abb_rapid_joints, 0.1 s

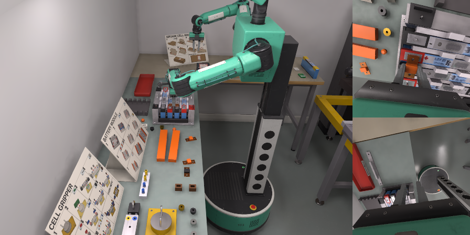R joints 53 103 -61 127 -88 80 116, 358 -507 350, -1 0 -100, -100 0 1, 26. L joints 71 12 -101 91 71 -75 -97, 507 -39 138, -1 0 -100, 1 -100 0, 30. Torso joints 866. Base. Camera 448 1534 1056, 2 -84 -55, -100 -3 1
T_ROB_R: MoveAbsJ [52.6,102.9,-60.7,126.7,-88.2,79.7,115.8], vmax, fine, tool0;
T_ROB_R: g_MoveTo 25.9;
T_ROB_L: MoveAbsJ [71.5,12.3,-101.5,91.0,71.3,-75.3,-96.5], vmax, fine, tool0;
T_ROB_L: g_MoveTo 30.2;
Set_torso [866.1];
Set_base [0.0,0.0,0.0];

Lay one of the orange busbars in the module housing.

T_ROB_L: MoveAbsJ [71.1,12.3,-101.7,90.9,70.4,-74.6,-96.3], vmax, fine, tool0;
T_ROB_L: g_MoveTo 17.3;
